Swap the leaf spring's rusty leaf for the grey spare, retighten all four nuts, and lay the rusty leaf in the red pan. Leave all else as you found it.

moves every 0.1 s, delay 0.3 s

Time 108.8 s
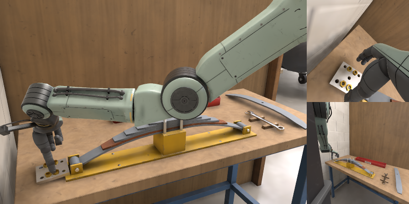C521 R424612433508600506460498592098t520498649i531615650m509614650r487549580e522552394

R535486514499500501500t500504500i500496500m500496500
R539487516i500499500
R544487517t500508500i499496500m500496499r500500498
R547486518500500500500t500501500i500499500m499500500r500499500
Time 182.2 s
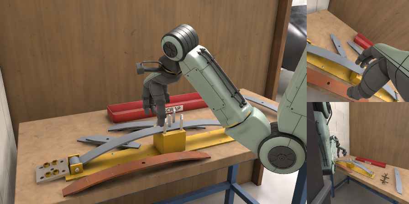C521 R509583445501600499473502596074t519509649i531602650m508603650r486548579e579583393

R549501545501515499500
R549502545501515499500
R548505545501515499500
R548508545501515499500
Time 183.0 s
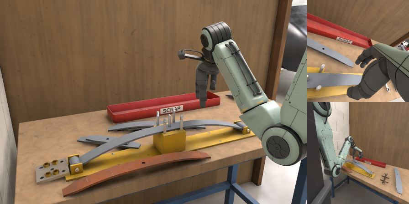C521 R551586485499600498517502598074t519509649i531602650m508603650r486548579e586583401

R548511545501515499500
R548511545502515499500
R548510545502515499500
R548510545501514499500
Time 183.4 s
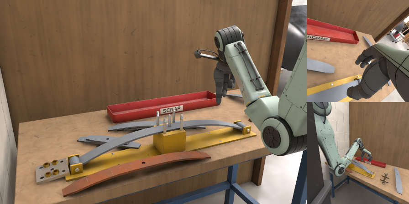C521 R573590505499600498539502592074t519509649i531602650m508603650r486548579e588582410

R548510545501515499500
R548510545501515499500
R548510545502515499500
R547510544502514499500
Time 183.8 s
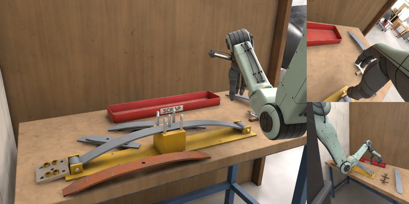C521 R594595525499600498558502581074t519509649i531602650m508603650r486548579e591577424

R545510543501514499500
R544509541501514499500
R540508538502512499500
R536507534502511499500
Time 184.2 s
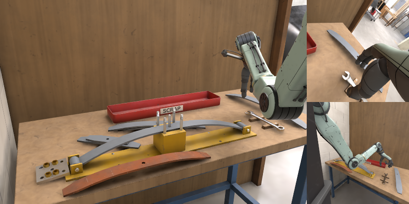C521 R615599544499600498575502566074t519509649i531602650m508603650r486548579e596569440

R532508530502510499500
R526511526501508499500
R519515519501506499500
R510518511
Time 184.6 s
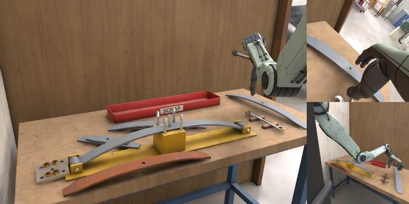C521 R631603559499600499585501552074t519509649i531602650m508603650r486548579e602557455

R503516504501501499500
R500508501
hold
R499500500
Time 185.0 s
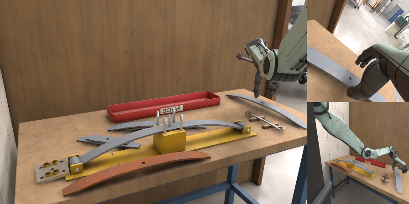C521 R637610565500600499588501547074t519509649i531602650m508603650r486548579e604550461

hold
hold
R500506498t500502500i500499500m500499500
R500512497t500505500i500495500m500495500
R500517498t500505500
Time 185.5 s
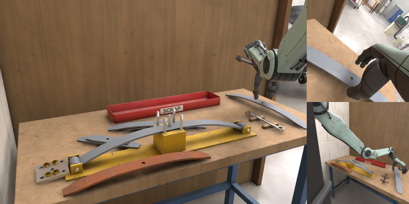C521 R637610565500600500588500547074t519509649i531602650m508603650r486548579e604550461

R500518500t500505500i500495500m500495500
R500516500t500504500i500495500m500495500
R499512500t500504500i500495500m500495500
R499506500501501500500t500504500i500495500m500495500
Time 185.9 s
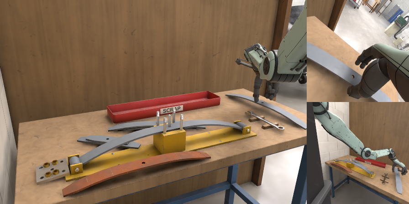C521 R637616564500600499588500547066t519514649i531598650m508598650r486548579e604550461

Rt500504500i500495500m500495500
Rt500504500i500495500m500495500
Rt500504500i500495500m500495500
Rt500504500i500495500m500495500
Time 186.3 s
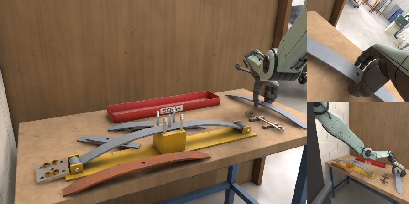C521 R637620565500600500588500547055t520518649i531592650m508592650r486548579e604550462

Rt500504500i500498500m500495500
Rt500504500i500500499m500500499
Rt500504500i500501500
Rt499500500i500499500m500498499
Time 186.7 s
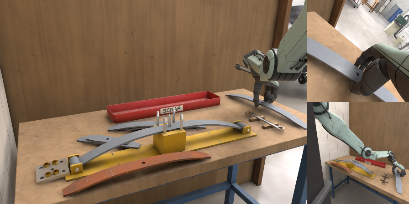C521 R637620565500600500588500547045t520523649i531587650m508587650r486548579e604550462

Rt500510498i499493499m500492498r500500499
Rt502521495i499487497m499486496r500500496
Rt503529492i498484496m499484495
Rr500500496
